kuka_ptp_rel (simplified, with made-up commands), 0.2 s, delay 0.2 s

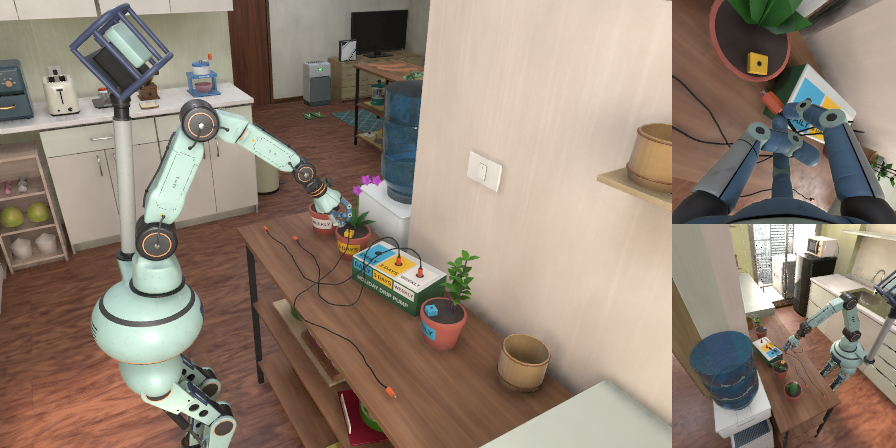R joints 9 13 108 -1 16 62, 573 -97 199, 56 -11 -82, 25 -92 30, 14, tips 0 29 102, 11 1 143, -5 -2 140. Torso joints 284. Base. Camera -181 -1401 1017, 42 77 -48, 88 -48 1

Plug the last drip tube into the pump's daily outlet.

PTP_REL {A1 -0.52, A2 2.12, A3 -1.58, A4 -18.24, A5 0.59, A6 11.12}
GRIP(10.9)
